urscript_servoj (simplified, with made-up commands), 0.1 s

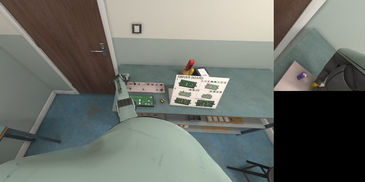R joints -29 37 38 -32 -44 36, 736 280 33, 7 -16 -98, 99 12 5, 0, tips 19 44 149, 22 67 151, 8 52 85, -14 48 75. Torso joints 790. Base. Camera 98 16 936, 52 12 -84, 23 -97 0
servoj([-0.4991, 0.6391, 0.6683, -0.5546, -0.7628, 0.6246])
rq_move(255)
set_thumb([0.019, 0.044, 0.149])
set_index([0.022, 0.067, 0.151])
set_middle([0.008, 0.052, 0.085])
set_ring([-0.014, 0.048, 0.075])
set_torso([0.790])
set_base([0.000, 0.000, 0.0000])

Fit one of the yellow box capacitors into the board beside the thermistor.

set_thumb([0.020, 0.053, 0.146])
set_index([0.024, 0.056, 0.148])
set_middle([0.008, 0.052, 0.081])
set_ring([-0.014, 0.049, 0.072])
set_base([0.000, 0.000, 0.0006])
